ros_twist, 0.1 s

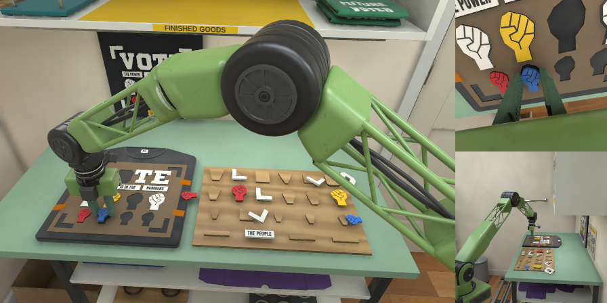R 1040 189 26, -1 0 -100, -84 -54 1, 29. Base. Camera 487 472 648, 42 -67 -61, -84 -54 2

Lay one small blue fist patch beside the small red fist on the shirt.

twist: {linear: {x: 0.001, y: 0.001, z: -0.019}, angular: {x: 0.06, y: -0.05, z: -0.09}}
gripper: {position: 0.028}
cmd_vel: {linear: {x: 0.000, y: 0.000}, angular: {z: 0.00}}
